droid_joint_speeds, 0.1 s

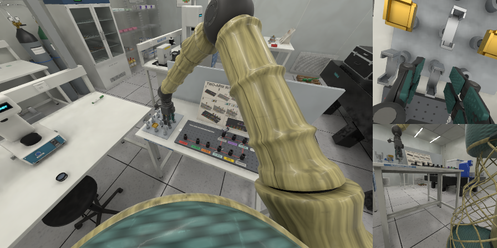R joints 125 -6 24 89 -26 -40 -21, 785 38 941, 0 0 -100, 86 -50 0, 46. Torso joints 706. Base. Camera 131 -10 1557, 70 -8 -71, -12 -99 0

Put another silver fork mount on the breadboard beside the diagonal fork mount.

[0.00, 0.00, 0.00, 0.00, 0.00, 0.00, 0.00, 0.95, 0.000, 0.000, 0.000, 0.00]
